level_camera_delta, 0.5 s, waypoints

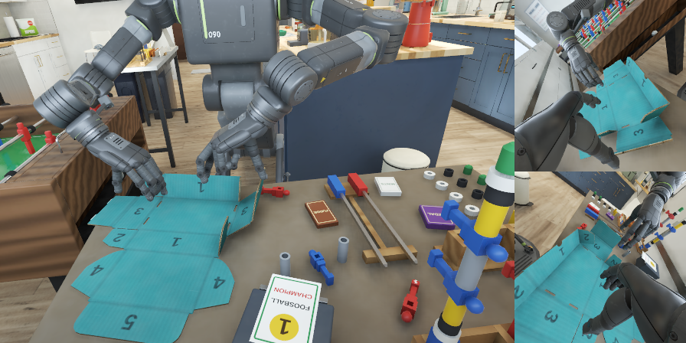R -278 349 576, -2 100 1, 99 2 -16, 80, tips 15 -6 124, 19 100 125, 4 78 121, -13 84 121, -28 93 108. L -64 308 547, -4 100 0, 100 4 1, 96, tips 15 12 123, 24 -106 124, 6 -106 125, -10 -40 66, -22 -39 60. Base. Camera 450, -3 48 87, 100 5 0

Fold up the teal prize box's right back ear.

R500500500500500500492t500494499i497505498m502465454r502456449l507446452 L500500500t500500500i500500500m500501500r500500500l500500500 B500500500
